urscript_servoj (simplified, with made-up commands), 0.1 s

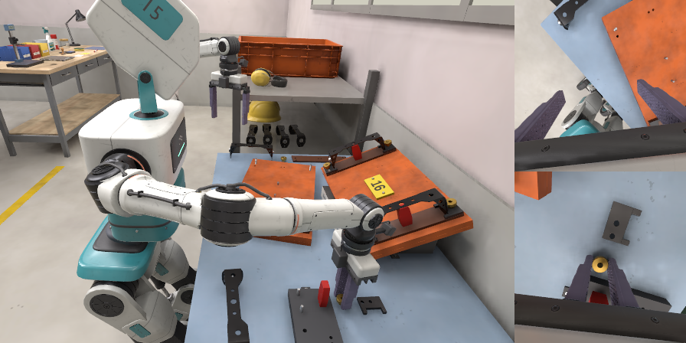R joints 104 36 -119 65 -71 77 13, 581 -305 869, 0 0 -100, 20 -98 0, 27. L joints 11 119 24 122 134 -101 100, 271 330 1109, 0 0 -100, 87 -50 0, 128. Torso joints 314. Base. Camera 328 -824 1497, 5 88 -47, 100 -3 4
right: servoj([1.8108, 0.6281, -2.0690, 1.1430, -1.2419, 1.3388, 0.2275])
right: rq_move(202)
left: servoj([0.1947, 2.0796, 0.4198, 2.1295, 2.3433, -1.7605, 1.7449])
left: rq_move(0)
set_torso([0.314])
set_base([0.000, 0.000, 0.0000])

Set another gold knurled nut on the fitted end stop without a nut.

right: servoj([1.8144, 0.6286, -2.0682, 1.1440, -1.2414, 1.3425, 0.2278])
right: rq_move(254)
set_base([0.000, 0.000, -0.0004])
